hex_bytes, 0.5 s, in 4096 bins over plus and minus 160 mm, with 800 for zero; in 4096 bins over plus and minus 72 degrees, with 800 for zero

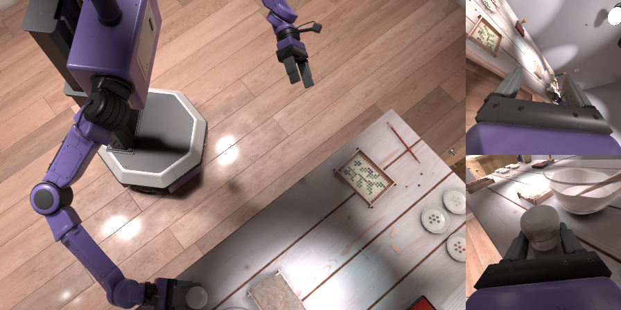R -106 1372 1, 93 36 -6, -6 -1 -100, 61. L 204 1154 600, 25 12 -96, -56 -79 -25, 81. Camera 1413, 0 95 31, 100 0 0

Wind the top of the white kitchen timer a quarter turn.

B7F429A9E86D7F75F075C75C86CA128948315FF236
